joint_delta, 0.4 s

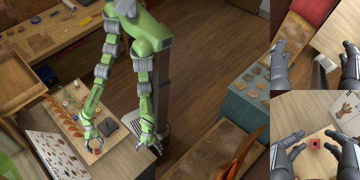R joints -43 34 28 19 42 -60 60, 525 328 87, 14 59 -79, 98 -22 1, 46, tips 18 -31 146, 18 31 146, -18 31 146, -18 -31 147. L joints 65 -42 84 73 132 131 -153, 237 536 189, 8 19 -98, 77 -64 -5, 126, tips 18 74 147, 18 -74 147, -18 -74 147, -18 74 147. Torso joints 825. Base. Camera 502 1039 1540, -23 -56 -80, -88 46 -6

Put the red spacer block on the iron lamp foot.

R499517477494505514488500t500500500i500500500m500500500r500500500 L500500500500500501500500
